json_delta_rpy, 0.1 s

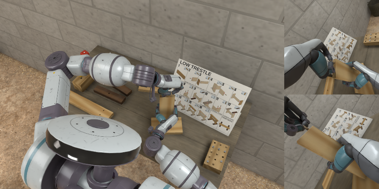R 663 55 152, 75 66 -1, 66 -75 -1, 25, tips 21 29 150, 29 82 151, 6 68 151. L 646 15 293, 25 9 -96, -75 64 -13, 0, tips 24 -46 133, 28 -68 135, 9 -56 79. Base. Camera -73 -300 1222, 53 36 -77, 51 -86 -4

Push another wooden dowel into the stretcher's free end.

{"right": {"grip": 0.09}, "left": {"position": {"x": 0.6, "y": 0.4, "z": -1.2}}}
